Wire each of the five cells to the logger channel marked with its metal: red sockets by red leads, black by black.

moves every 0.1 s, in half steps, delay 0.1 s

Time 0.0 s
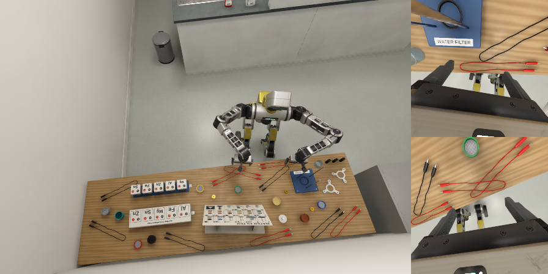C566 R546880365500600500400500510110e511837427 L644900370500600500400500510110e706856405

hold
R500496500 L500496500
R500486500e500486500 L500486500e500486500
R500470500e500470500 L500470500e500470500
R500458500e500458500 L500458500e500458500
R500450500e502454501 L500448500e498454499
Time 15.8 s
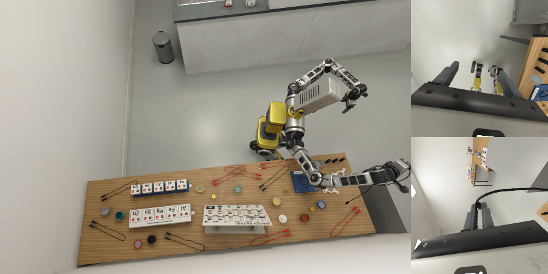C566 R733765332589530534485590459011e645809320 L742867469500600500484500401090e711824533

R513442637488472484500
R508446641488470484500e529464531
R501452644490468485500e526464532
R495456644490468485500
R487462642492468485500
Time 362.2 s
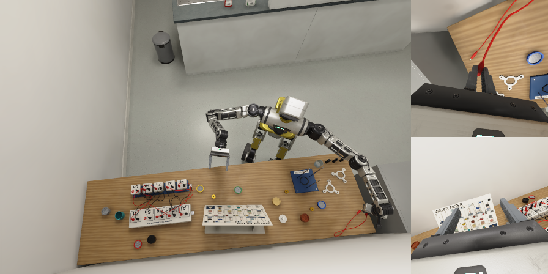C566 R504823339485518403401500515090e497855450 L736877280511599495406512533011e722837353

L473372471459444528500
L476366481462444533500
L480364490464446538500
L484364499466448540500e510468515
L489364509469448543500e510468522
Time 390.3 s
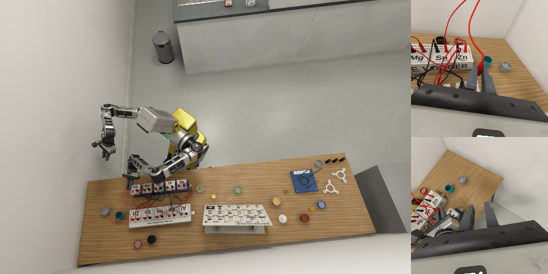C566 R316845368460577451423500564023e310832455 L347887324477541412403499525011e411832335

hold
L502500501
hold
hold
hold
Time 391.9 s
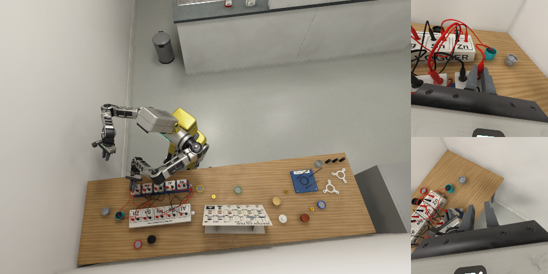C566 R316845368460577451423500563023e310832455 L348898324477542412403499525011e410839335

hold
L500506500
L500512500e496498505
L500520500e494508507
L500528500501500498500e494514507
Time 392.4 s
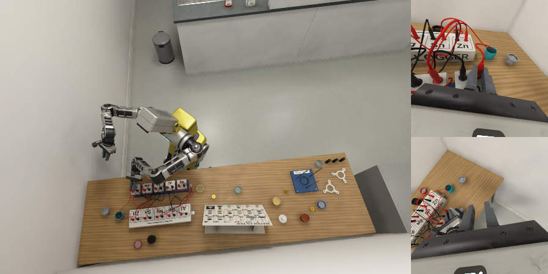C566 R316845368460577451423500563023e310832455 L348900324477541412403499525011e409839336

L499532502e494518507
L501536502e495522505
L501532502
hold
hold
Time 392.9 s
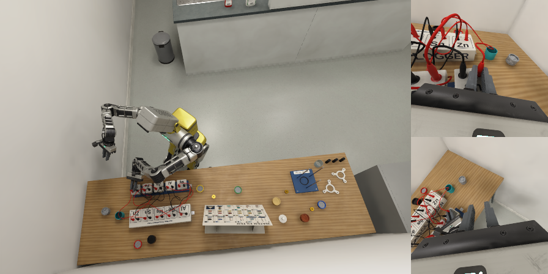C566 R316845369460577451423500563023e310832455 L348901325477538410403499524011e408841337

hold
hold
R499500498 L499518502
R501500498 L500506500509502496512
L499502502
hold
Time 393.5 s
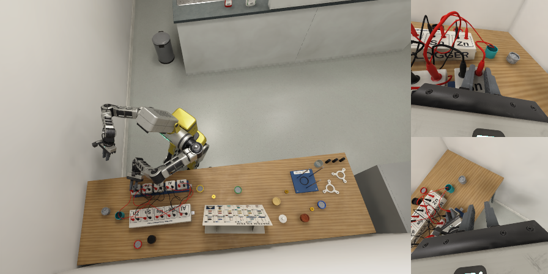C566 R316845368460577451423500564023e310832455 L347902325477541412403500525023e409841336

hold
L501498502
R500500500 L505488518
L509472536
L509450536
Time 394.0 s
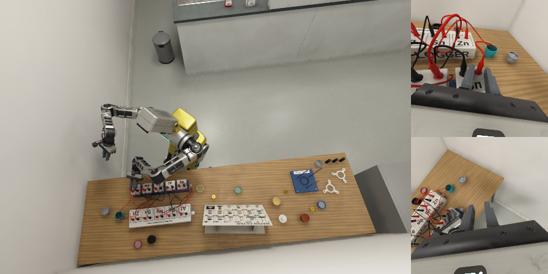C566 R317845368460577451423500563023e310832455 L348898328477542412403500525023e409839337

L506430523e506452502
L506406508e516434496
R500500500500500500540 L511390497500500500540e526430489
R500500500500500500540 L528392481500500500540e542414483
R500500500500500500540 L550402464500500500540e561398484
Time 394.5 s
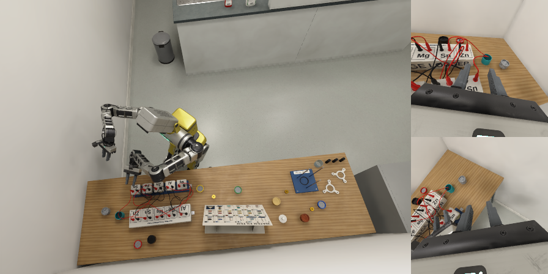C566 R316844369460577451423500563061e310832455 L352874330477542412403500526063e414822335

R500500500500500500540 L572418450500498500540e579402477
R500500500500500500539 L588434440500498500540e596426461
L596446434500500500511e609450452
L598450432e619464455
L598450432e627472461
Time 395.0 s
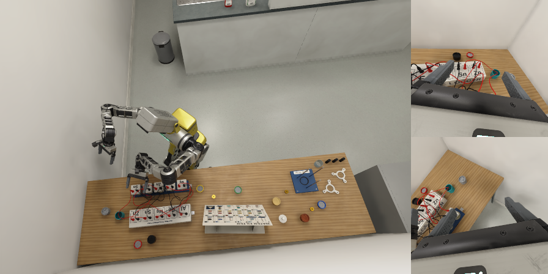C566 R316845368460577451423500563110e310832455 L375856314476542412403499526110e441803325

L598448434e632480469
L597450436e633492477
L590452438e631506485
L575462448e610522487
L555472461
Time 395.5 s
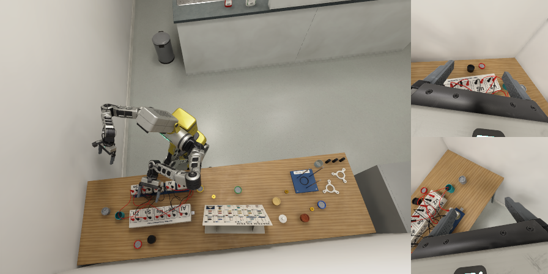C566 R317845369460577451423500563110e310832455 L398844298476542412403499526110e475803318

L529486479
hold
hold
L500500500
hold
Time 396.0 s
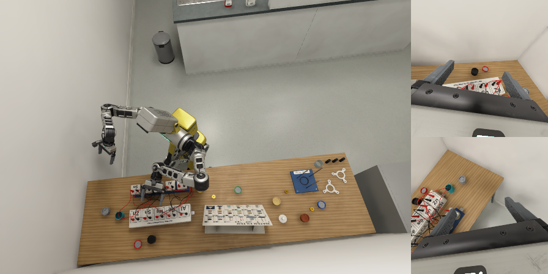C566 R316845369460577451423500563110e310832455 L402842295477542412403500526110e481804318

hold
hold
hold
hold
hold
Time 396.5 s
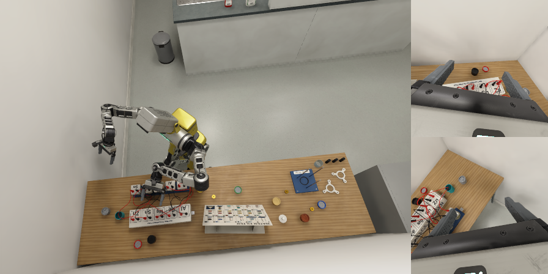C566 R316845369460577451423500563110e310832455 L402842295477542412403500525110e481804318

hold
hold
hold
hold
hold
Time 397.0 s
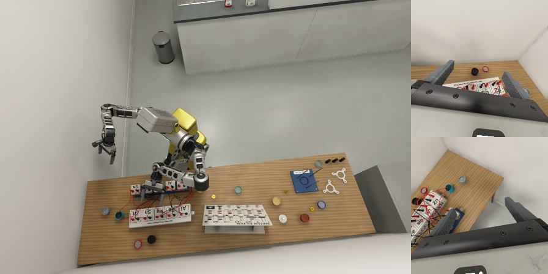C566 R316845369460577451423500563110e310832455 L402842295477542412403500525110e481804318

done
